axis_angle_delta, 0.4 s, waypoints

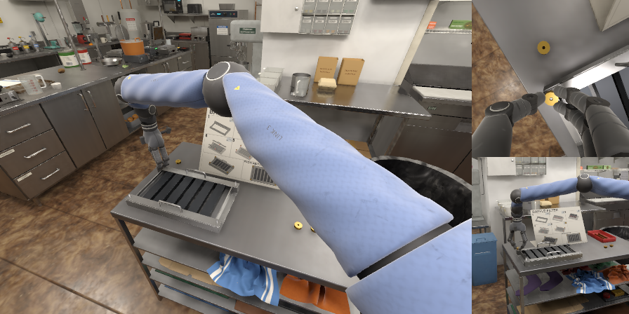R 939 214 63, 1 0 -100, -85 -52 -1, 14, tips 0 -20 176, 15 15 177, -15 17 178. Head -9 35. Camera 146 -15 634, 80 -12 -58, -15 -99 0

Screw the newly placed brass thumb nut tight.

position: -0.1 0.2 0.1; rotation: 0.00 0.01 -1.00 49.6; gripper: 0.0; thumb: 0.0 0.9 -0.3; index: 0.0 -0.6 -0.2; middle: 0.0 -0.8 -0.3
